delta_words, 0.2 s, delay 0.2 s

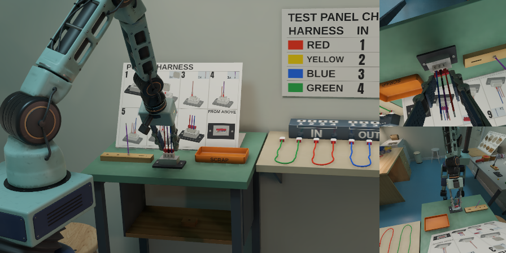R -96 629 1851, 13 84 53, -97 0 24, 33. Base. Camera 699, -1 30 95, 100 5 0

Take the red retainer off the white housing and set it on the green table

R right 4 up 25 away 21 tipaway 0 close 13 B500500500
